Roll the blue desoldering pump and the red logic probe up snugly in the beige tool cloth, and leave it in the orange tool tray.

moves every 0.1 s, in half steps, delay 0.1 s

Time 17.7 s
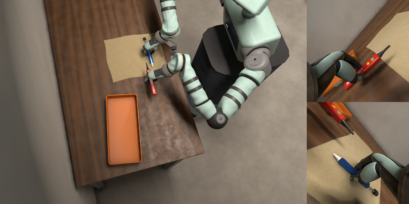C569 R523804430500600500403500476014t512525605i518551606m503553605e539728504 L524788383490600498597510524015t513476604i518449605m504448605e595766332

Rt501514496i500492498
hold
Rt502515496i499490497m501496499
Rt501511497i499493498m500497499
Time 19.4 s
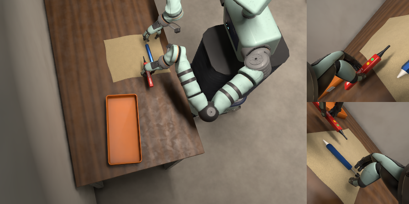C569 R526795453500600500405500468030t512518604i518561605m503561605e548721533 L519793399490599497597510524015t513476604i518449605m504448605e583770346

R516502589502492499500 L482508586
R512500564502494499500 L482510584
R510500539502496499500 L484514579
R505498517 L487520562
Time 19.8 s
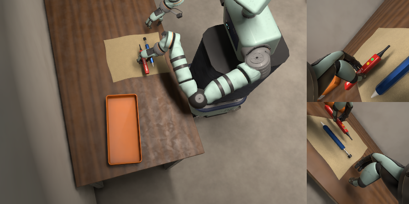C569 R529796470500600500407500463030t512518604i518561605m503561605e557723549 L514796419490599497596510524015t513476604i518449605m504448605e574771362

L493524544
L497526523
L499522509
L503514501
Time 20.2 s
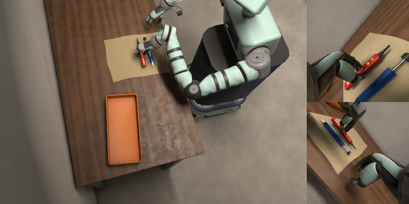C569 R529796472500600501407501463030t512518604i518561605m503561605e557723549 L512802427490599497596511524015t513476604i518449605m504448605e573774368

L504508500
R502498499
L502498499
hold
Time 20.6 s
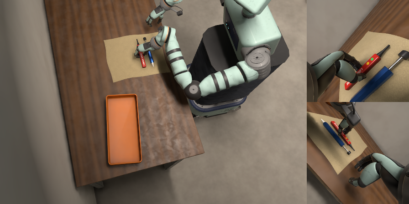C569 R529796472500600501407501463030t512518604i518561605m503561605e557723549 L512804427489599497596511524015t513476604i518448605m504448605e573775368

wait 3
R503496497
hold
hold
Li499512495m500505498
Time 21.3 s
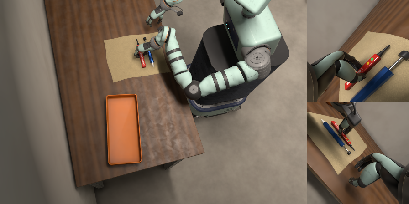C569 R529796471500600501407501463030t512518604i518561605m503561605e557723549 L512804427489599497596511524015t513475604i518448605m504448605e573775368

R502496495t500502500i500498500m501500500 Lt501491497i500506498m500503499
R505496491t501506499i500496499m501498500 Lt500501500i501500500m501500500
R505496487t500501500i500499500m501500500 Li500499500m500499500
R506496482t500505500i500497500m500498500 L504494498t500501500i500498500m500498500
R507496480t500497501i500501501m500500501 L504486498t500502500i499498500m500498500
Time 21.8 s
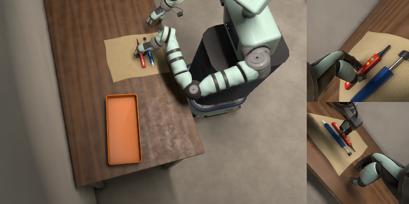C569 R530796469500600501407501463025t513521604i518559605m504560605e555723546 L512804427490599497596511524018t513477605i518447606m505446605e573775368

R508496477i500501500 L504476498t500503500i500497500m500497500
R508494477498500501500 L509466496t500506500i500493500m500494500
R508494479 L519460494499502498500t500504500i500494500m499495500
R508496479 L540466487500504496500m499496500
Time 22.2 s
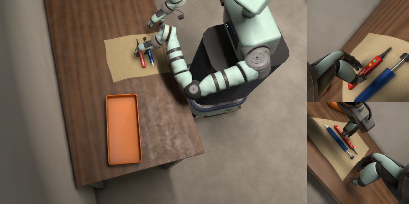C569 R531796465500600500407500463028t513519605i518559605m504560606e552722542 L513799427490599497597511524026t513481605i518442606m504442605e572772367

R506496478 L560480478501508493500
R506496478 L575490472501510493500
R508496477 L581496472501510491500
R508496479 L582500474500510489500t500499500
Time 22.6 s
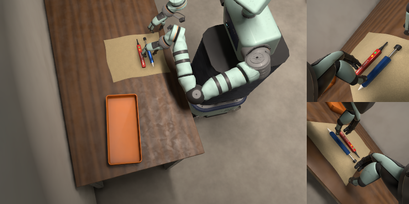C569 R532796460500600500407500463028t513519605i518560605m504560606e550722537 L527795422493600499598507518030t513483604i518439606m503439605e576772357

R506496482 L576500474501510491500
R503496488 L559500481501506491500
R503496492 L540498487499504494500
L521496493
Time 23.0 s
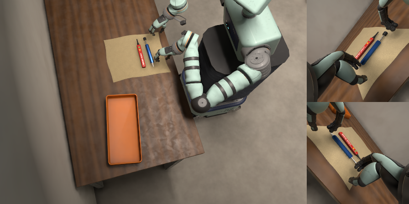C569 R533795457500600500407500463028t513519605i518560605m504560606e548722534 L541796418499600500599501511030t513482604i518439606m503439605e580771350

R504498498
hold
hold
R500502500 L501504502502500499500t499499500i500502500
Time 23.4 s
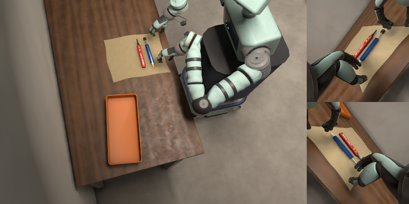C569 R533796456500600500407500463028t513519605i518560605m504560606e548722534 L543795417500600499599500511030t513482604i518439606m503439605e580770349

R500510500 L500510500i500501500m500501500
R501520502 L497518499
R501526502 L496526500
R502526499 L496526502
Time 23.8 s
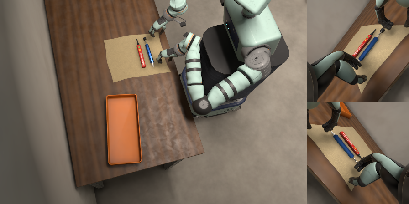C569 R533799457500600500407500463028t513519605i518560605m504560606e547725533 L542799417500600500599500511028t512481604i518440606m503440605e582774349

R502522499 L501522502
R503516501e495508493 L503518501e510526502
R502510499 L502514499e510524502
R502506499 L502506499
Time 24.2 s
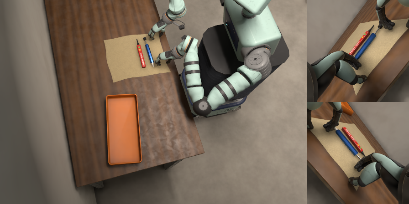C569 R533804457500600500407500463028t513519605i518560605m504560606e545726532 L541805418500600500599500511028t512481604i518440606m504440605e583779350

R502504499 L503504501
hold
L502504499501500497500
hold
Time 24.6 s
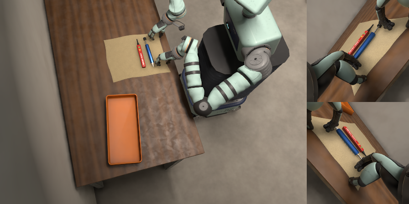C569 R533805456500600500407500463028t513519605i518560605m504560605e545727531 L541805418499600500599501511027t512481604i518440605m503440605e584780350

Rm499500500
hold
R501502502 L503502501
R501504502 Li500499500m500499501
hold
L502502499
hold
R503504501500500500500i500501501
Rt499501500m501500500
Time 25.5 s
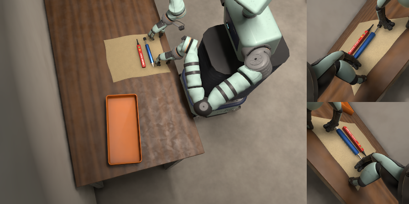C569 R533805456500600500407500462028t513519605i518559605m503560605e545727532 L541805418500600500599500511028t512481605i518440605m504440605e584780350

hold
hold
Rt500503500i500497500m500498500 Lt500497500i500502500m500502500
Rt500505500i500494500m500496500 Lt500495500i500504500m500505500
hold
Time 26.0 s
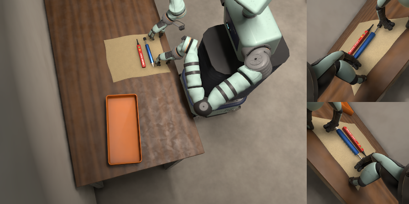C569 R533805456499600499407499462026t513520605i517558606m504558605e545727532 L541805418500600500599500511024t512479605i518441605m504442605e584780350

Rt500506500i500493500m500495500 Lt500495500i500504500m500505500
R503504501t500505500i500498499m500495500 Lt500496500i500505500m500505500
Rt500505500 Lt500496500
Rt500505500m500495500 Lt500495500i500505500m500505500
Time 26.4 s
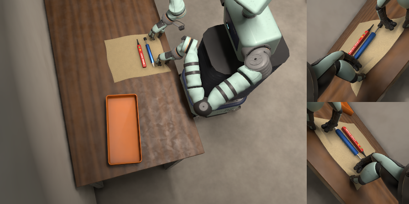C569 R533805456499600499407499462015t513526605i518555605m504553605e545727532 L541805418500600501599500511015t513474605i518446605m504447605e584780350

Rt500505500m500495500 Lt500495500i500505500m500505500
Rt500505500i500501500 Lt500495500i500505500m500505500
Rt500506499m500495500 Lt500495500i500505500m500505500
Rt500507499m500495500 Lt500494500i500505500m500505500
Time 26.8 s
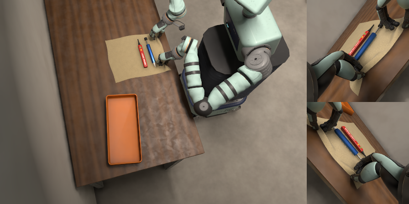C569 R533805456500600500407500462011t513528605i518556605m504548605e545727532 L541805418500600501599500511005t513470605i518451605m504452605e584780350

Rt500508499m500495500 Lt500494500i500505500m500505500
Ri500501500m500495500 Lt500493500i500506500m500505500
Rt500507499m500495500 Lt500492499i500506499m500505500
Rt500508499m500495500 Li500507498m500506499
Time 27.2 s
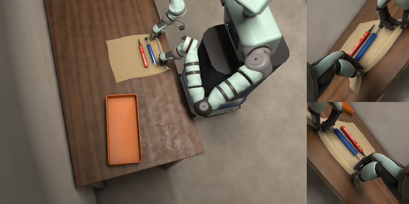C569 R533805456500600500407500462005t513532605i518556605m504542606e545727532 L541805418500600501599500511000t513467606i518455606m504456606e584779350

Rm500495499 Lt500492498m500504499
Rt500509499i500501500m500500499 Lt501487496i499508497m500504498
Rt500508498i500498500m500498499 Lt501483494i498510496m500505497
Rt501512496i500495499m500496498
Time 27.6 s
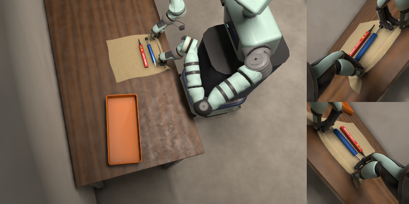C569 R533805456500600500407500462003t513534606i518557605m504542606e545727532 L541805418500600500599500511000t513467606i518456606m503458606e584779350

Rt501515495i500492499m500493498 Lt501483495
L502502499
hold
hold
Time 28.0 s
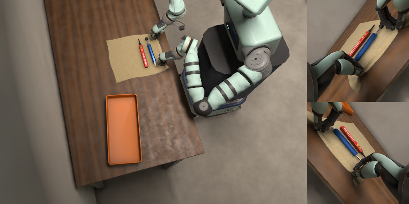C569 R533805456500600500407500462000t515538605i518550604m503541606e545727531 L541805418500600501599500511000t512466606i517455606m502458606e584779350

R499502503 L500498500
R497496503 L497494499
R496486502 L495484498
R495476498m501494497 L494476496
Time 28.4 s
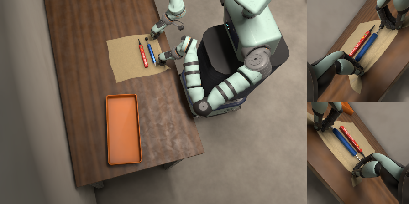C569 R532804456500600500407500462000t516542604i518550604m503540606e546726532 L540804417501600501599499511000t512466606i517455606m502458606e583778350

R493472499 L495472498
R494474501 L495472498
R496480500 L497478497
R497486497 L497486499
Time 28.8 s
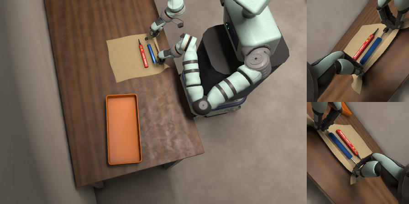C569 R530799456500600500407500462000t516542604i518551605m504540606e547724533 L539798417500600501599499511000t512466606i517455606m502458606e581774350

hold
L502496499
hold
hold
hold
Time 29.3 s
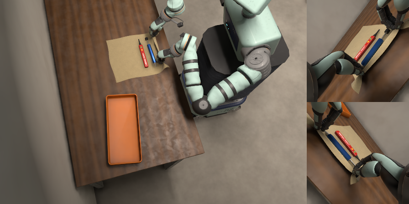C569 R530798456500600500407500462000t516542604i518551605m504540606e547723533 L538798417501600501599499511000t512466606i517455606m502458606e581774350

hold
R501498502
L504500498
hold
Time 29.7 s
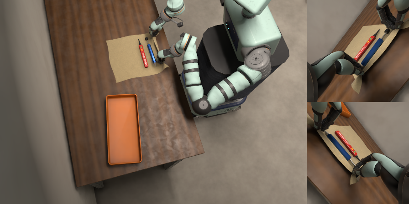C569 R530798456500600500407500462000t516542604i518551605m504540606e547723533 L538798417501600501599499511000t512466606i517455606m502458606e581774350

R503498501
hold
hold
R495496498 L496494500
R486492497 L488490497
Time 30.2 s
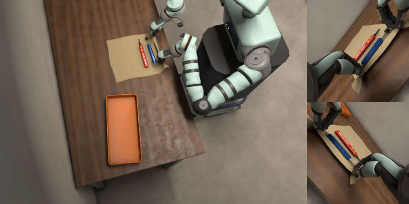C569 R529798456500600500407500462000t516542604i518551605m504540606e547723533 L538798417501600500599499511000t512466606i517455606m502458606e581774350

R475486493 L476484495
R466482491 L466482493
R459484489501500497500 L460484489499502498500
R456488488502500495500 L458488488500502496500
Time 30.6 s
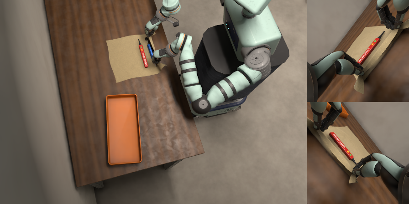C569 R521795454501600500407501463000t516542604i518551605m504540606e547723532 L531795415502600500599498510000t512466606i517455606m502458606e580772351

R453492487501500493500 L454494489501500493500
R451498488503500492500 L454500489501500491500
R454504489504500489500 L457506490500500489500
R457510490506500489500 L459508489502500488500e491508524
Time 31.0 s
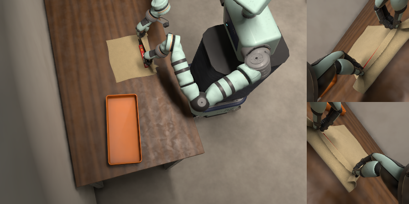C569 R511796451509600503408509463000t516542604i518551605m504539606e545724528 L520796412510600501599490510000t512466606i517455606m502458606e578771354

R464514492506500489500 L464512492502500488500
R468514492503500492500 L470514491501500491500
R473512494502500495500 L477512492500500496500
R481510495 L482510494
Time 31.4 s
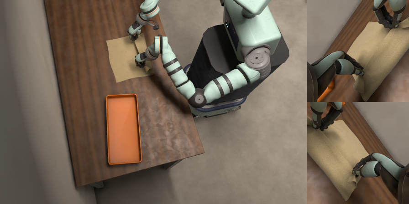C569 R503799449516598506409518463000t516542604i518551605m504539606e542727522 L513799410517598502598483510000t512465606i517455606m502458606e576772358

R488506497 L488506497500500500500
R493502499 L495502498
hold
L502498499
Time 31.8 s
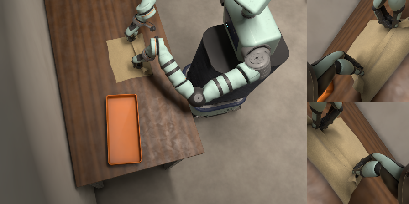C569 R501801449516598507409517463000t516542604i518551605m504539606e541728521 L511800410517598502598483510000t512465606i517455606m502458606e576773359

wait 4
L502496499t501485495
R500496500t497500499i500499499m499500498 L500496500t501491497i500506498m501500499
R497496499t497489501i500502500m499511500 L497496499t500503499i501496500m501492500
R493494499t497483501i500505501m500515500 L494494496t500510499i500489500m501487500
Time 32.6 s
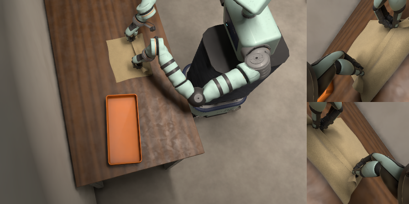C569 R501801449516598506409517463000t516542603i518551604m504540605e541728521 L510800410517598502598483510000t513466606i517455606m503457605e576773359

R488486497t497483501m500515500 L489486494t500512498i500487500m501487500
R482478493t498485500m500510500 L481480495t500511499i500491499
R467476490499500503500t499493500 L468478492500500504500i500497499m500496500
R454478489498500505500m500502500 L454478489499500507500t500502500
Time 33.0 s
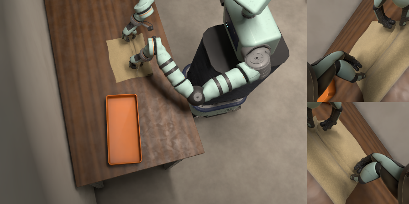C569 R497798447516598506409517463019t513524604i518556606m503556605e541728518 L506798409517599501598483510020t513477604i518444606m504444605e574770361

R437486486496500511500 L439484485500500511500
R426494484494500516500 L428492483500498515500
R425498482494500516500 L425498482499498518500
R429496482494502516500 L429496481497500519500
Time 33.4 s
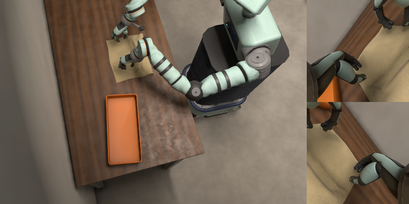C569 R481796444509600503408509462021t513522605i518556606m503557605e539732512 L491796405509600501599490511021t513478604i518444605m504443605e571767367

R447498488496502515500 L446496486498500516500
R466498493498500510500 L466498493500500511500
R485496496498500505500 L485496496499500507500
R497496499
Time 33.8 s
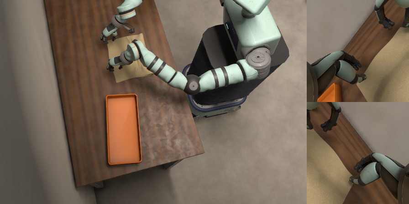C569 R470796441501600500407501463021t513522605i518556606m503557605e538735507 L480796402501600500599499511021t513478604i518444605m504443605e569765371

hold
hold
hold
hold
R504496500
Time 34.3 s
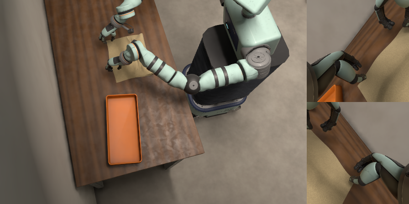C569 R470796441501600500407500463021t513522605i518556606m503557605e538735507 L480796402500600500599500511021t513478604i518444605m504443605e569765371

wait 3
R506502499t500497500i500504500m500503500 L504502500t500504500i500497500m500497500
R509510501 L507510501
R512518502501500502500t500497500i500503500 L512518502t500503500i500497500
R512524502 L513524501502500499500
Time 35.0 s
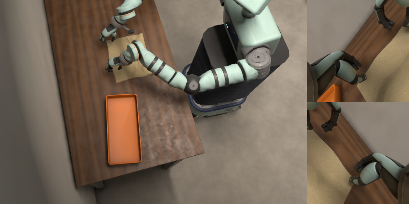C569 R471798441500600500407500463026t512520605i518559606m503559605e538736508 L480798402500600500599500510027t513480604i518441605m504441605e570767370

R510524502 L512524502
R509520501 L507518501
R507516501 L504516500
R504512500 L504512500
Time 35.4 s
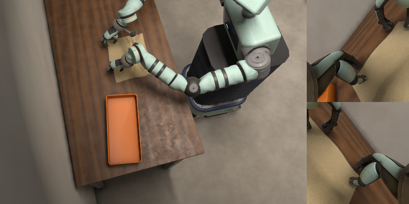C569 R472803441500600500407500463028t512519605i518560606m503560605e537738508 L482803403500600500599500511028t513481604i518440605m504440605e571770370

R503506501 L504506500
R503502501 L504502498
R503502501 L504502498
hold
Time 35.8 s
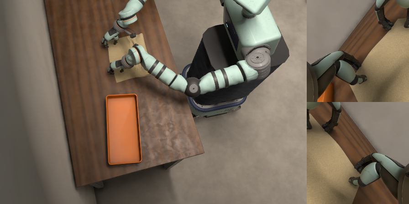C569 R473805441500600500407500463028t513519604i518560606m503559605e537739508 L482805403500600501599500510028t513481604i518440605m504440605e571771370

L502502499500500500500
Rt500499500
Rt500503500i500496500m500498500 Lt500497500i500502500m500503500
Rt500505500i500494500m500495500 Lt500495500i500504500m500505500
Lm500505500
